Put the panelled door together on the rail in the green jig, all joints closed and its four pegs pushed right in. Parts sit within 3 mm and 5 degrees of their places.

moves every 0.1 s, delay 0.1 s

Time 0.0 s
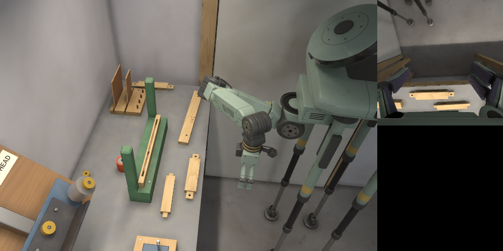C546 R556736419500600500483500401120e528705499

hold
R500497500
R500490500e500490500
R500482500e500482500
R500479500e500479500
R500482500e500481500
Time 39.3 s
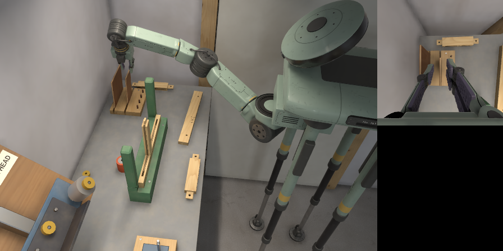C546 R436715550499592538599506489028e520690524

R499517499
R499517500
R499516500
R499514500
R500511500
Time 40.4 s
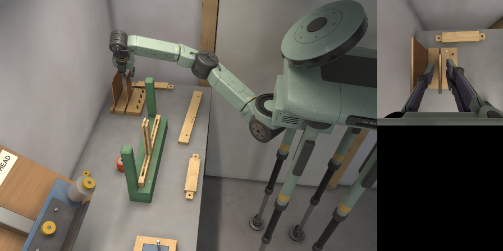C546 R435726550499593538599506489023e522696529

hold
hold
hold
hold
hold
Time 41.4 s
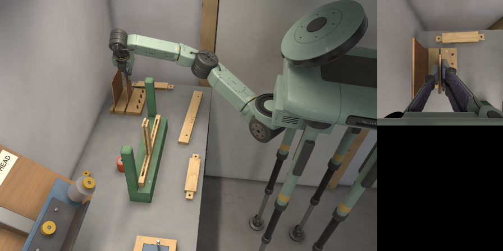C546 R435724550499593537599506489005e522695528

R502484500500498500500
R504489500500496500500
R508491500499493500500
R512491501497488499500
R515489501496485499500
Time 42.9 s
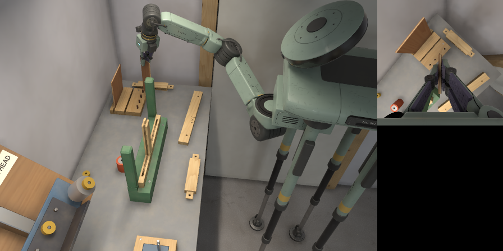C546 R459704545478596516576507564005e549691545

R519492486499481500500e521494506
R519492484499481500500e519496505
R519493482499482500500
R518493481500481500500
R518493480500481500500e517495503
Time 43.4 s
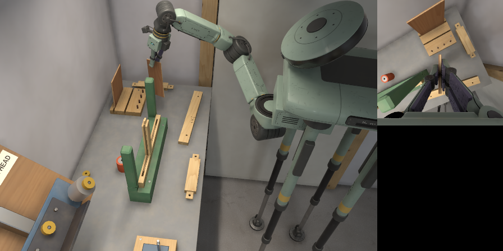C546 R469700536473596507549507587005e559690549

R519494477500481500500e518492502
R519494476500481500500
R518495475500481500500
R516496474500481500500
R516496472501481500500e507499501
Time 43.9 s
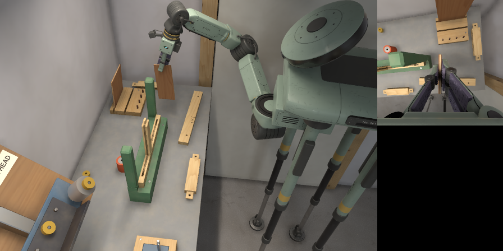C546 R478697524471596499519507598005e565689550

R517496470501480500500e510491498
R516497468500481500500e506495499
R515497467500481500500
R514498466500481500500
R513499465500481500500
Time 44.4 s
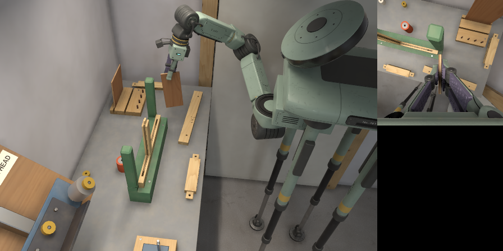C546 R487695505473596490480505598005e567689550

R512499463500481500500
R511499463500481500500
R510500461500480500500
R508501459500481500500
R507501459500481501500
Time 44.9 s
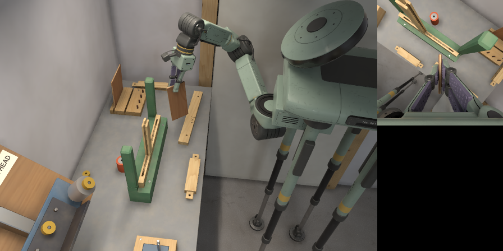C546 R492695487477596482450504586005e560689549

R505501458499481501500
R502502458499481501500
R499503456499481501500
R496503456499482501500
R492503456499481501500
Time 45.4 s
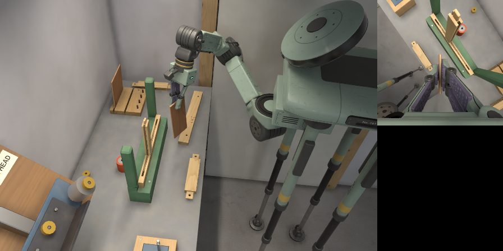C546 R494696463483595475423503563005e547689543

R488503457498481501500
R482504457498481502500
R476504459498482502500
R470503465498483502500
R466503472497485502500
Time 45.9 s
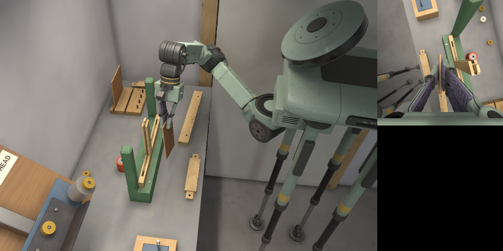C546 R482698439492594467404502529005e523689526

R463503479497487502500
R462502485498489503500
R471501491499493502500
R483500496499496501500
R491499500
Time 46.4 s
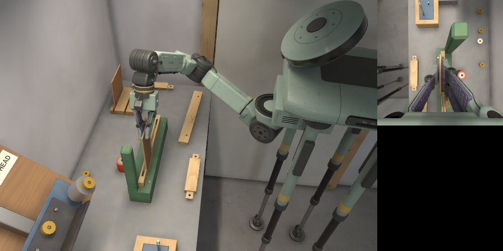C546 R467699431496593463401501512005e513691515

R495500500500499501500
R498500500
R499500500
hold
hold
hold
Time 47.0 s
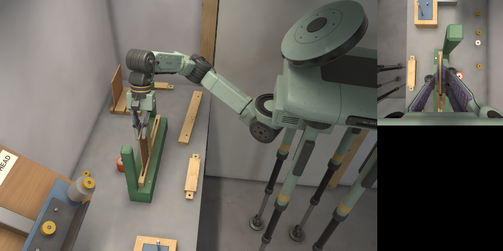C546 R465699431496593463401500511005e513692514

R500502504498500500500
R500505508497500500500
R500505510
R501503508
R501501505501500500500
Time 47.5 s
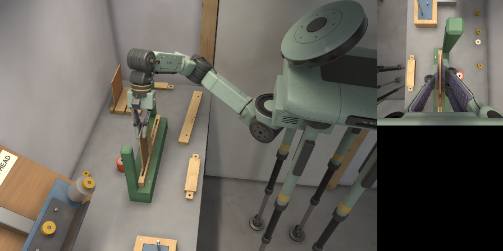C546 R465701434496592460401500511005e514694518

R500502504502500499500
R500504503503501499500
R500506502
R501507501
R500508501
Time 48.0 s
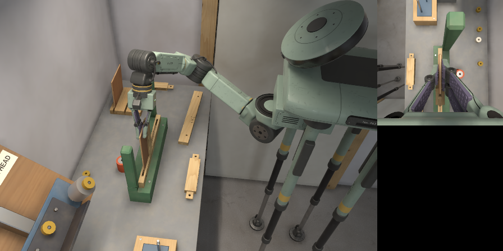C546 R465703435495593462401500512005e514695519

R500507501
R500507500
R500506500
R500505500
R499505500
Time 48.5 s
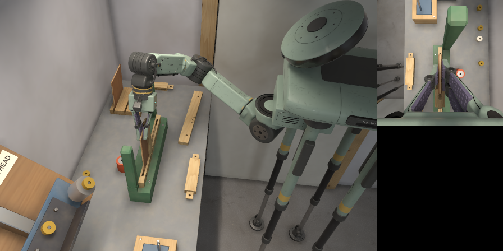C546 R466704435495593463401500512005e515696520

hold
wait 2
R500502500
R500501500500500499516
R500500500
hold
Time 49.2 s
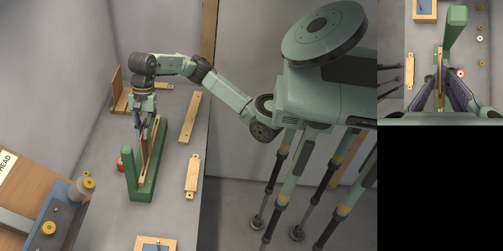C546 R465705436496593463401500512008e514696519

hold
hold
hold
R500499500
R501494503
R501487505
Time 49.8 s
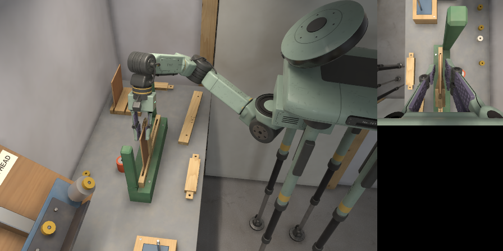C546 R466704436496593463401501512022e514695519

R501480508
R501477509
R501481508
R500489504
R500495502
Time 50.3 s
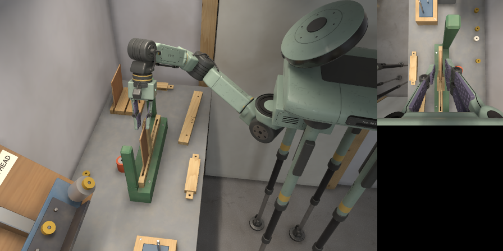C546 R466694440496593462401501512022e516691518

R500497501
hold
hold
R500500500
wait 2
R499496508500500501506
